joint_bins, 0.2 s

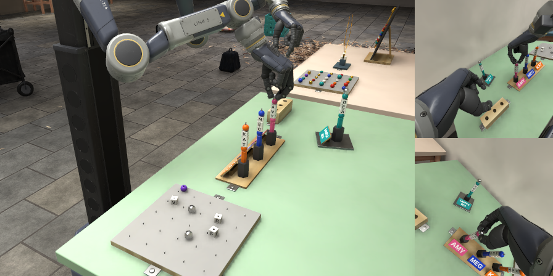R joints -4 40 -54 78 5 -77 47, 519 77 148, 0 0 -100, 98 19 0, 5, tips 12 36 124, 24 55 126, 6 57 125, -10 40 60, -21 40 54. L joints 68 24 -35 95 62 -92 -30, 451 303 205, 1 -41 -91, -93 33 -15, 18, tips 15 -23 124, 15 -71 126, 6 -43 74, -10 -40 66, -21 -39 59. Torso joints 704. Base. Camera 824 -792 487, -45 76 -47, 86 51 0

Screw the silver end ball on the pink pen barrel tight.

117 133 129 121 118 112 161 0 129 128 128 128 128 128 128 128 128 128 129 127 128 129 127 128 128 128 128 128 128 128 48 128 128 128 128 128 128 128 128 128 128 128 128 128 128 128 127 128 128 128
